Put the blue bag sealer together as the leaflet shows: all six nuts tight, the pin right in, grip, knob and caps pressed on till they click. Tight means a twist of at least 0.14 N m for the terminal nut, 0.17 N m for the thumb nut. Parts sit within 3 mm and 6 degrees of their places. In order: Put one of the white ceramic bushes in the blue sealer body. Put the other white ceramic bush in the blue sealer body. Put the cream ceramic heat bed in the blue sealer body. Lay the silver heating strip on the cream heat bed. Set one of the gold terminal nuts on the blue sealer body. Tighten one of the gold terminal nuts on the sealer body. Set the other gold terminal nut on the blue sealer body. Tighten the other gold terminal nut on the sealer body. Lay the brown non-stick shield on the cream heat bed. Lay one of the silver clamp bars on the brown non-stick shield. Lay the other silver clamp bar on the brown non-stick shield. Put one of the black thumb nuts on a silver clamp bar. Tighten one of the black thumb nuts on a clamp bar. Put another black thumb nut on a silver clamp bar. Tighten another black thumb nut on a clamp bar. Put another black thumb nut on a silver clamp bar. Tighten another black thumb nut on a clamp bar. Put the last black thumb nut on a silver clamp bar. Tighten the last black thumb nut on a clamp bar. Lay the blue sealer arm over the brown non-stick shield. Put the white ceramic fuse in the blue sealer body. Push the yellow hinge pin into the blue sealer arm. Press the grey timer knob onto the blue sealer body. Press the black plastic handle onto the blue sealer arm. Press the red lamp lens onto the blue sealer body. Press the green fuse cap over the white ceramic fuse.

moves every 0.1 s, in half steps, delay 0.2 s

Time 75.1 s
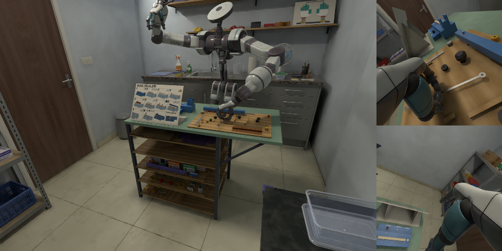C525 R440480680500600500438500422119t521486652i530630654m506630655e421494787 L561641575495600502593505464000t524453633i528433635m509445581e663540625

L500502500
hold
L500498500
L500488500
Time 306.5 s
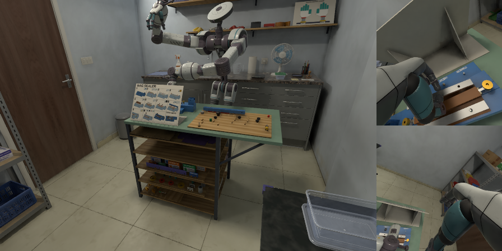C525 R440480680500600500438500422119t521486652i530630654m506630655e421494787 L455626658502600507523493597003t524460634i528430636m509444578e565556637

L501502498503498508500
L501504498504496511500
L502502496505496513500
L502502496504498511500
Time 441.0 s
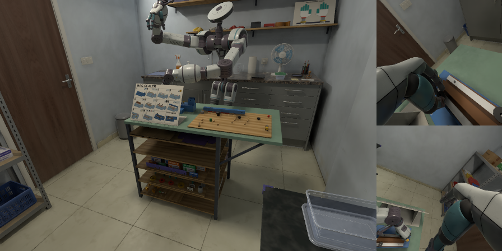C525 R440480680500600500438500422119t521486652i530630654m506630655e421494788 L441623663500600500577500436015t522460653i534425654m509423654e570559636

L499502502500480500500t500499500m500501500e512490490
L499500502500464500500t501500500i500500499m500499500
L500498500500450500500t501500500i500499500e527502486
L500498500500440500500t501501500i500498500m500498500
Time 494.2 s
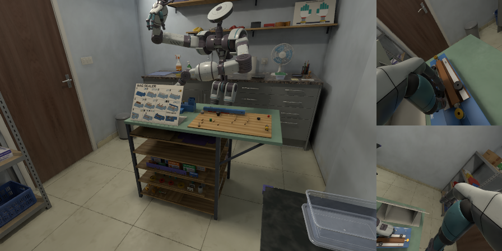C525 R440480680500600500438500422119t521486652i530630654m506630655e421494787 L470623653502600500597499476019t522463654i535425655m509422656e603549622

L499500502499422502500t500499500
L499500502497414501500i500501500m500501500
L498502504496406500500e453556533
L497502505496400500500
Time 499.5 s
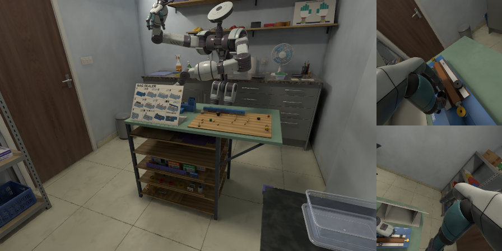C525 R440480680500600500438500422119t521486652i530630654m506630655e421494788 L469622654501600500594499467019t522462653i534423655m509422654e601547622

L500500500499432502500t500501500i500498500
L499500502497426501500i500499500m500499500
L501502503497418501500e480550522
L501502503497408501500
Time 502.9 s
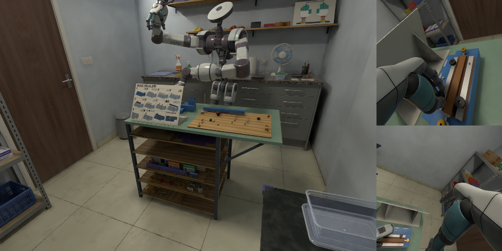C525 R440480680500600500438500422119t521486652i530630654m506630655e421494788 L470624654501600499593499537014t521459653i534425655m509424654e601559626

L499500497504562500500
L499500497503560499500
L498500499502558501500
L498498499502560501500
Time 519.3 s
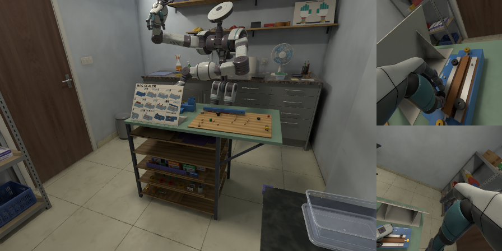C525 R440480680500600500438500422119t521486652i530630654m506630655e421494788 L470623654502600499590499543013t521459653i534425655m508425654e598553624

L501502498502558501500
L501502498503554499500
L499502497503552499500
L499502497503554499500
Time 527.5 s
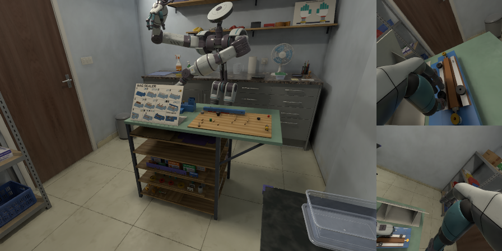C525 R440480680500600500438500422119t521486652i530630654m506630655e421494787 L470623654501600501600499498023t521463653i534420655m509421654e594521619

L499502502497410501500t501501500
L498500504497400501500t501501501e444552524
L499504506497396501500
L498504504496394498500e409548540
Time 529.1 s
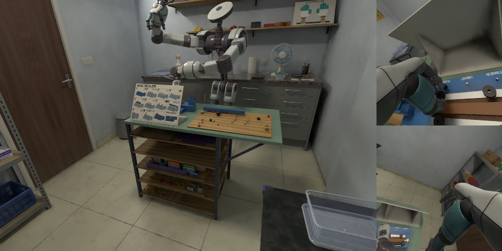C525 R440480680500600500438500422119t521486652i530630654m506630655e421494787 L469624654501600500489500599025t521464654i534419655m509420654e568550634

Lt500495500i499504500m500503501
Lt500494500i499505500m500504501
Lt500494500i500505500m500505500
Lt500499500i500505500m500501500
Lt500496499i500501500m499503499
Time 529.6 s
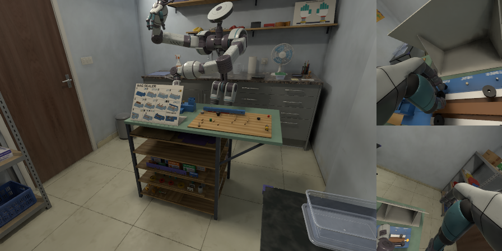C525 R440480680500600500438500422119t521486652i530630654m506630655e421494788 L469624654501600500489500599018t522461654i534423655m509423655e568550634

L500502500t501490497i499503499m499505498
Lt501485496i499505498m499507497
Lt501489497i499504498m500505498
L500502500500508500500t501488496i499505498m500506497
L500502500500520500500t501490497i499504499m500505498
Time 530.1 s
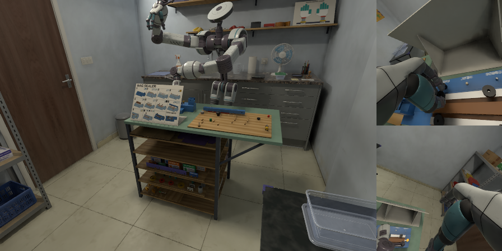C525 R440480680500600500438500422119t521486652i530630654m506630655e421494788 L469624654501600500489500599015t522459653i534424655m509424655e568550634

L500502500500540500500i499505499e528476478
L502502501500560500500t501488497i499506498m500506498
L502500501502580501500t501487496e564458460
L503502499502594501500t501486496i499506498m500507498
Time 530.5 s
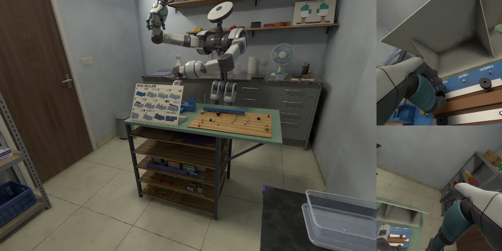C525 R440480680500600500438500422119t521486652i530630654m506630655e421494787 L469624654501600499511501599014t522459653i533424655m509424654e571548632

L501500498502600501500e584454461
L502500496504600502500
L499500497504594502500e567454473
L499502497504584502500t500490497i499504499m500504498
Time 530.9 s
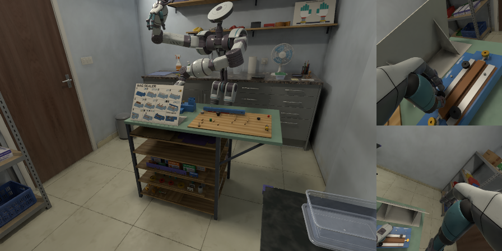C525 R440480680500600500438500422119t521486652i530630654m506630655e421494788 L470624654501600498571500571014t522459653i533425654m509425655e585539624

L499502497504572500500
L499502497504560500500t499494498i500502499m500502499e511452492
L501502498502552501500
L501502498502546501500
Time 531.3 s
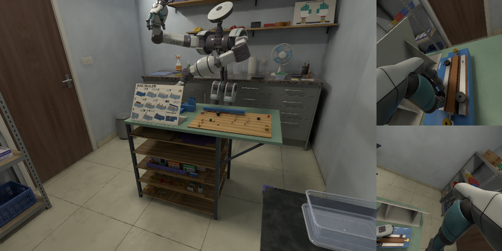C525 R440480680500600500438500422119t521486652i530630654m506630655e421494788 L470623654501600499598499519014t522459653i533425654m509425654e594529619

L501502498502534501500
L500502500502516501500t500494499
hold
L500502500503500499500
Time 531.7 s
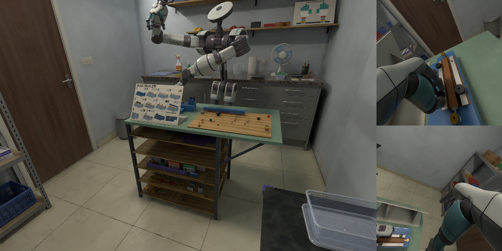C525 R440480680500600500438500422119t521486652i530630654m506630655e421494788 L470624654500600499600500490015t521459653i534424654m509424654e593520619

hold
hold
hold
L499502502500482500500t500497499i500501500m500501500
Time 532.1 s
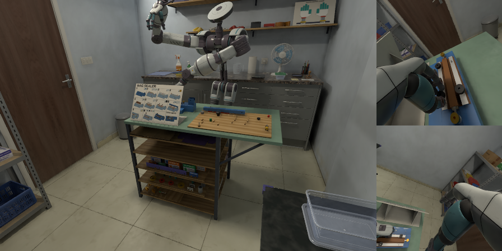C525 R440480680500600500438500422119t521486652i530630654m506630655e421494788 L470623654500600500599500490015t521459653i534424654m509424654e593519619

L497500501500464500500t500499500i500499500m500501500e509532500
L497498501500446500500t500501500m500499500
L497498501498432499500e500554504
L499500502497418501500t501501500i500499500m500499500
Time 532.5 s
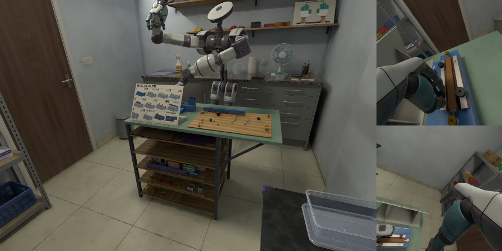C525 R440480680500600500438500422119t521486652i530630654m506630655e421494788 L470623654501600500600499507016t521460654i534424654m509424655e594523619

L498500504497406501500i500498500m500499500e463556517
L498500504497398501500t500503500i500497500m500497500
L496500503496392500500t500503500m500497499e418548535
L498504504496390498500e407548544
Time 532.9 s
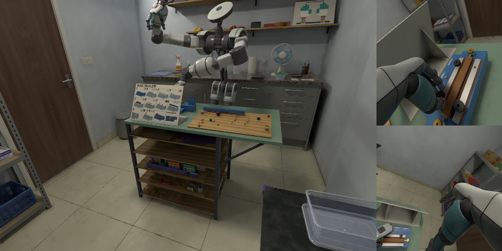C525 R440480680500600500438500422119t521486652i530630654m506630655e421494787 L470623654500600501577499564019t521461653i534422654m509422655e592535621

L496502503496392498500m500499500
L497504501496402498500t500501500e414550552
L497504501495416497500e424528545
L498500499495448497500
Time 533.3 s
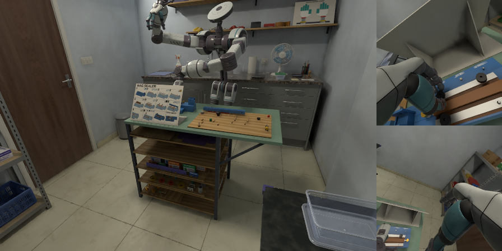C525 R440480680500600500438500422119t521486652i530630654m506630655e422494788 L469624654499600502510498599024t521464653i534420654m509419654e575546629

L498498499497480496500i500500501
hold
hold
hold
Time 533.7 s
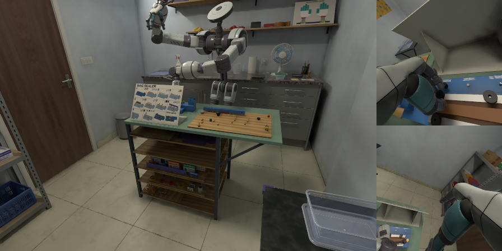C525 R440480680500600500438500422119t521486652i530630654m506630655e421494788 L469624654500600500479500598025t521465653i534420655m509419655e566550635

hold
Lt500496500i500504500m500503500
Lt500494500i500506500m500505500
Lt500494500i500507500m500505500
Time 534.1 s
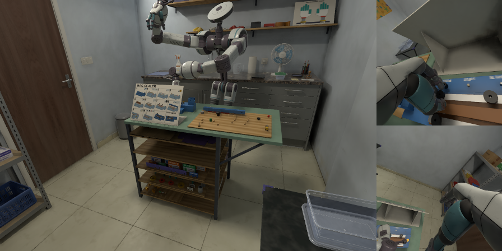C525 R440480680500600500438500422119t521486652i530630654m506630655e421494788 L469624654501600500479500598024t521464653i534420655m509419655e565550635

Lt500495500i500501500m500501500
Lt501496499i499504499m500502499
Lt501490497i499506498m500504498
Lt501486495i498509497m500507497
hold
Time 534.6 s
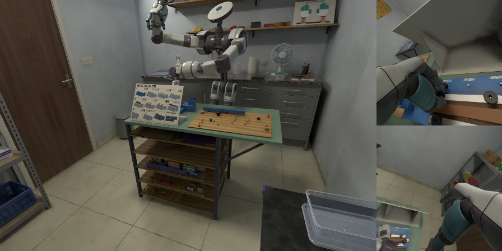C525 R440480680500600500438500422119t521486652i530630654m506630655e421494788 L469624654501600500479500598016t521459654i534424656m509422655e565550635

L502500501500506500500t501486496i498510497m499508497e503490495
L502500501500518500500e511484487
L502500501500534500500
L504500502500552500500
L503500499502570501500e555462465
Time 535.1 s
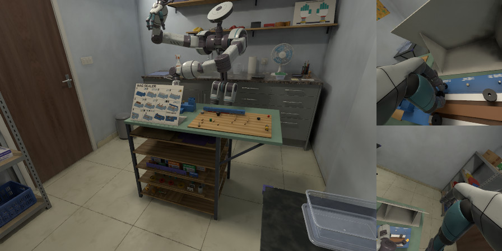C525 R440480680500600500438500422119t521486652i530630654m506630655e421494787 L469624654501600500485500599014t521459653i534425655m508424654e566548634

L503500499502584501500
L504498500502594501500e578454458
L503500499502598501500
L504500497504596502500e577456466
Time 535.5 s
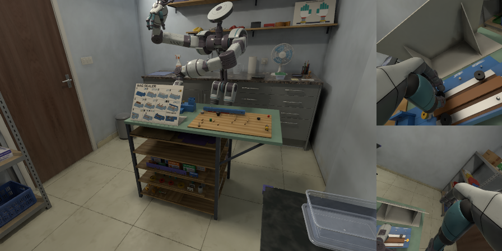C525 R440480680500600500438500422119t521486652i530630654m506630655e422494788 L469624654501600499532500595013t522459653i534426655m508424654e576541628

L502500496504590502500
L502500496504582502500e547456481
L500500496504570502500
L499500497502560501500
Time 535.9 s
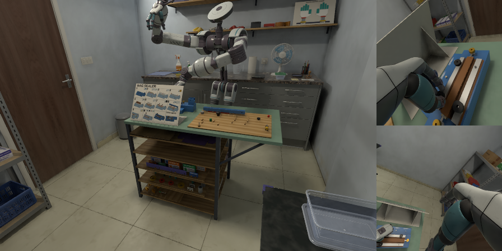C525 R440480680500600500438500422119t521486652i530630654m506630655e421494788 L470624654501600499585499552013t522459653i534426655m508424654e590532621

L501502498502552501500e499454497
L501502498502538501500
L499502497502518501500
hold
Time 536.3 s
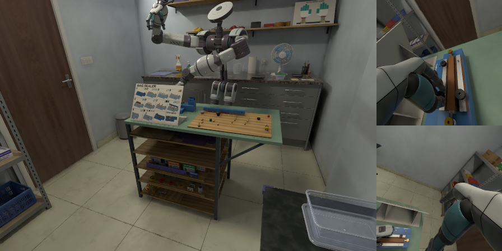C525 R440480680500600500438500422119t521486652i530630654m506630655e421494788 L470624654501600499600499509013t522459653i534426655m508424654e593522619

Lt499486495m501505498
L498502499502500501500
hold
hold
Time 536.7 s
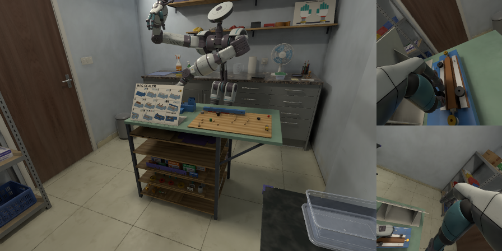C525 R440480680500600500438500422119t521486652i530630654m506630655e421494788 L470624654500600499600500501013t522459653i534426655m508424654e592520619

L500500500500484500500t500492498i499504499m500503499
L498498499500466500500t500499500i500501500m500501500
L498498499500448500500t501501500i500499500m500499500e503544504
L498496499500432500500
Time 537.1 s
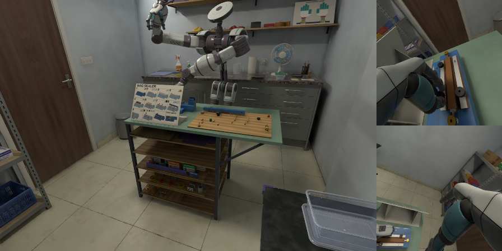C525 R440480680500600500438500422119t521486652i530630654m506630655e422494788 L470624654500600500600500505014t521459653i534426655m509424654e593521619

L498496499497416501500t501500500i500499500e471550513
L499500502497406501500t500501500i500499500m500499500
L498502504496400500500t500504500i500496500m500496500e429548527
L498502504496398498500i499495500m500497500e415542536
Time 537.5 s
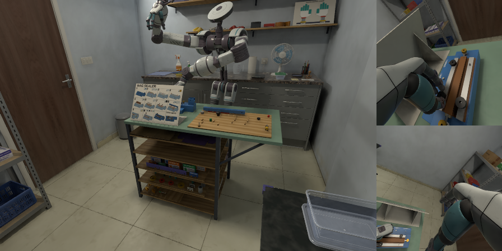C525 R440480680500600500438500422119t521486652i530630654m506630655e421494788 L470623654500600501586499550017t521461653i534425655m509423654e592531620

L496502503496400498500t500502500m500499500
L498504504496402498500i500497500e414546547
L498504504497412496500i500499499m500499500
L497502501497428496500i500500499m500499500
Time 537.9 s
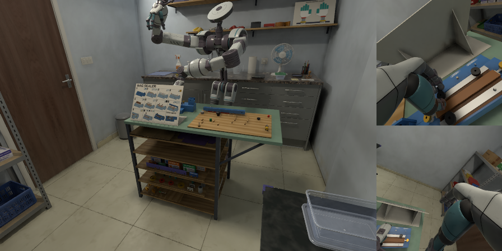C525 R440480680500600500438500422119t521486652i530630654m506630655e421494788 L469623654499600501530499595024t521464653i533420655m509420654e577542627

L498502499497458496500
hold
hold
hold
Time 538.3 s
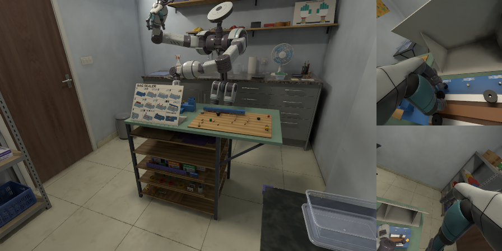C525 R440480680500600500438500422119t521486652i530630654m506630655e421494787 L469624654500600500479500598025t521464653i533419654m509419654e566550635

Lt500498500m500501500
Lt500495500i500504500m500505500
hold
Lt500496500i500504500m500505500
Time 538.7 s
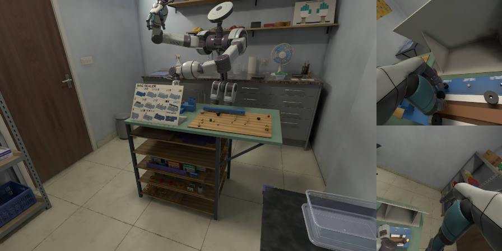C525 R440480680500600500438500422119t521486652i530630654m506630655e421494787 L469624654500600500479500598024t521464653i533419654m509420654e566550635

Lt500501500i500504500m500499500
Li500504500m500499500
Lt500496499i500500499m500503499
Lt501490498i499502499m500506499
L499500502500502500500
L499500502500512500500t501491498i499504499m499505498e506486492
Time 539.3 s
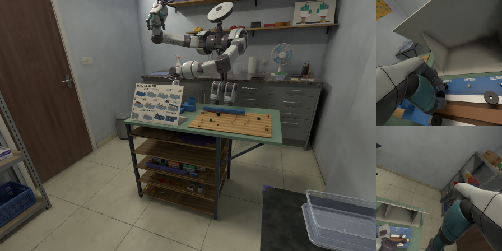C525 R440480680500600500438500422119t521486652i530630654m506630655e421494787 L469624654500600500479500598017t521461653i534424654m509423655e565550635

L500502500500526500500t501491497m499506497
L502502501500546500500i500505498
L502502501502564501500e547468467
L502500501502580501500t500490497i499505499
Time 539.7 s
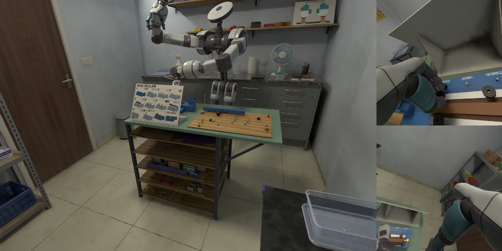C525 R440480680500600500438500422119t521486652i530630654m506630655e421494787 L469624654501600499492501600014t522459653i533424654m509424654e567547634

L502500501502590501500t500488497i499505499m500506498e574456458
L501500498502594501500i499505499
L501500498503596499500t499488497e579456465
L501502498504592502500m500506497
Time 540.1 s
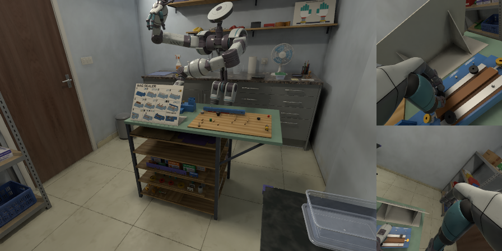C525 R440480680500600500438500422119t521486652i530630654m506630655e421494787 L469624654501600499550500586013t522458653i533425654m508424654e578539626

L499502497504586502500e555456478
L500504496504574502500t499492497i500502499m500504498
L499502497504564502500t499494498i500501500m500504499
L499504497504554500500t499496499i500499500m500503500e504454495
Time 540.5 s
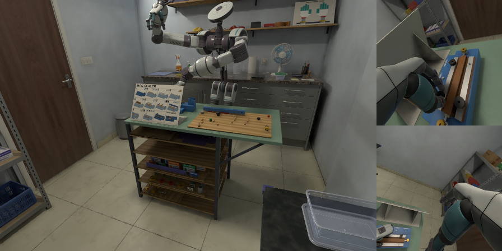C525 R440480680500600500438500422119t521486652i530630654m506630655e421494788 L470624654501600499593500538013t521458653i533425654m509425654e591530620

L499504497503544499500
L498504499502526501500
hold
hold
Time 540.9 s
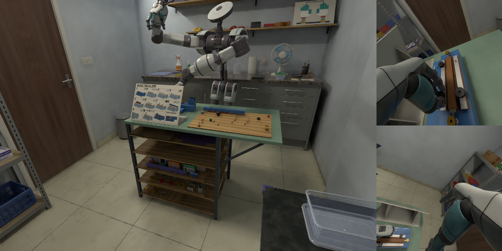C525 R440480680500600500438500422119t521486652i530630654m506630655e422494788 L470624654501600499600500502015t521460653i534424654m509425655e593521619

hold
L498502499501484498500t500497499m500501499
L498502499501464498500t499500500m500501500e503528499
L498502499502446496500t500501500i500499500m500499500
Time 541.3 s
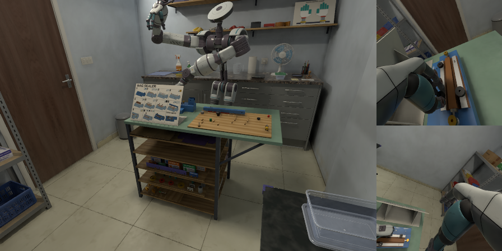C525 R440480680500600500438500422119t521486652i530630654m506630655e422494788 L470624654500600500600500501015t521460653i534424654m509425655e593520619

L498500499500430496500
L499500502500416496500t501501500i500498500m500499500e468546515
L499502502502404496500t501501500i500498500m500499500
L497502501502398496500t500503500i500497500m500497500e433540527
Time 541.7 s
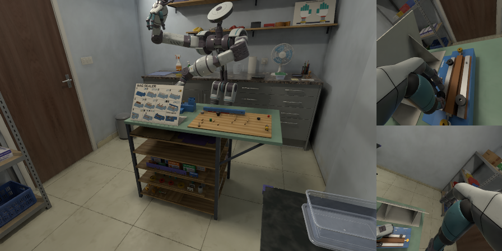C525 R440480680500600500438500422119t521486652i530630654m506630655e421494787 L470624654503600502590497542018t521461653i534423654m509423655e592527620

L499506502503398495500t500503500m500497500
L497502501502398496500m500497499e422538535
L498502499502400496500
L498502499502412496500m500499500e437538538
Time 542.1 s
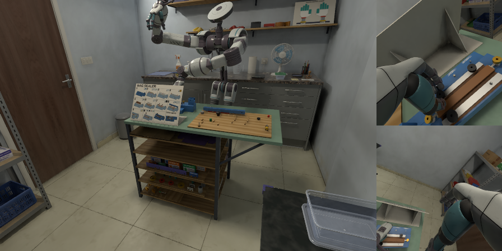C525 R440480680500600500438500422119t521486652i530630654m506630655e421494788 L470624654502600508539492592024t521464653i534420654m509420655e581537625

L500504500502428496500m500501500
L498500499499458497500m500501500
L500504500499484497500
Li500500501
